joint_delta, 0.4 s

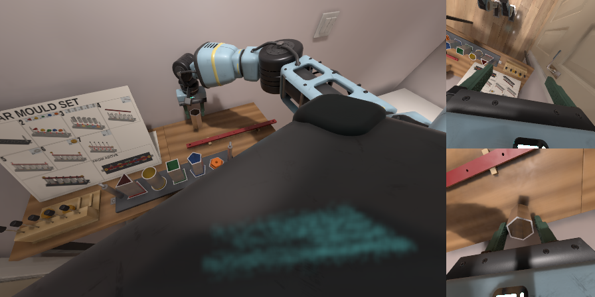R joints 102 27 -104 59 -84 76 -128, 610 -242 73, 0 0 -100, 35 94 0, 56. L joints 11 127 41 114 -42 100 -136, 297 314 458, 0 0 -100, 0 100 0, 110. Torso joints 486. Base. Head -36 55. Camera 113 -42 547, 47 -33 -82, -58 -81 0

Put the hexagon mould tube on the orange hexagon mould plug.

R501501500502500500501479 B500500500 E501500
